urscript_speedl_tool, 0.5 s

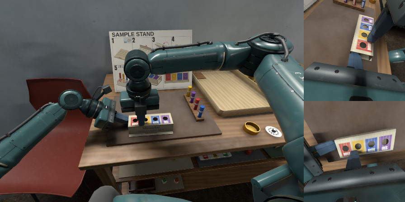R -37 344 299, 0 100 1, 99 0 14, 0. L -84 379 329, 80 60 11, 13 0 -99, 0. Base. Head -18 40. Camera 409, 0 64 77, 100 0 0

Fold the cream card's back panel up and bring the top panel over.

speedl(in_tool([-0.001, -0.002, 0.000, 0.00, 0.00, 0.00]), a=5) # right
rq_move(255) # right
speedl(in_tool([-0.014, 0.020, -0.056, 0.00, 0.00, 0.00]), a=5) # left
rq_move(255) # left
set_base([0.000, 0.000, 0.000])
set_head([0.00, 0.00])
